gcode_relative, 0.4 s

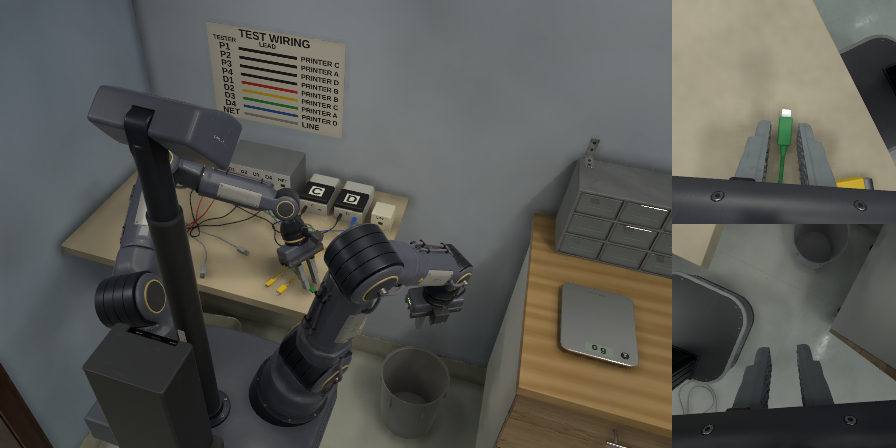R 275 -384 135, 18 10 -98, 49 -87 0, 22. L 397 -70 25, -22 -36 -91, -86 51 0, 22. Base. Camera -547 -414 1116, 72 21 -66, 31 -95 3

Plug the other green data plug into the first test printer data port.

T2 G91 G1 X0.3 Y-0.1 Z-9.4 A0.0 B0.0 C0.0 S0.0
